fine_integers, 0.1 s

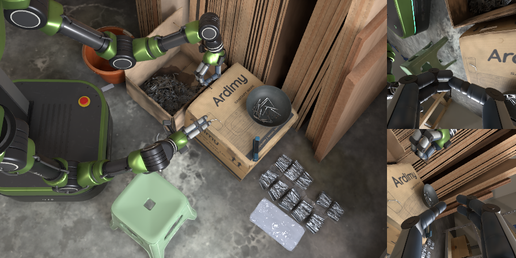R 625 -41 469, 80 60 0, 17 -22 96, 19, tips 0 -19 146, 12 17 147, -12 17 147. L 640 142 407, -26 -61 -75, 81 29 -51, 0, tips 0 4 128, 12 -6 130, -12 -6 130. Camera 505 -527 1678, 6 36 -93, 100 -2 6
62525,-4108,46945,11156,16052,18458,1894,0,-1870,14576,1151,1734,14672,-1152,1734,14672,64024,14183,40730,14743,24365,-10650,0,0,358,12781,1151,-635,13049,-1152,-621,13041

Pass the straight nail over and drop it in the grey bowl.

60667,2649,44327,10936,17258,18891,1935,0,-1823,14588,1151,1767,14683,-1152,1767,14683,64017,14180,40731,14762,24380,-10702,0,0,-658,12081,1152,266,12479,-1152,368,12423
